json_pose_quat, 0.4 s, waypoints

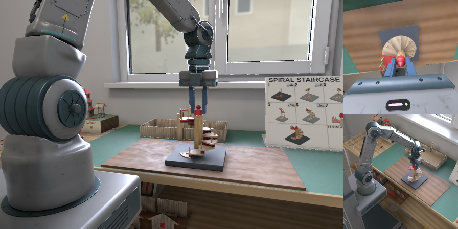R 432 -208 168, 0 0 -100, -5 -100 0, 25. Base. Camera -253 -333 272, 94 29 -17, 29 -96 -1
{"arm": {"position": [0.432, -0.208, 0.168], "rotation": [0.000, 1.000, -0.027, 0.000], "gripper": 0.025}, "base": [0.000, 0.000, 0.000]}

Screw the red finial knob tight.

{"arm": {"position": [0.432, -0.208, 0.169], "gripper": 0.040}}
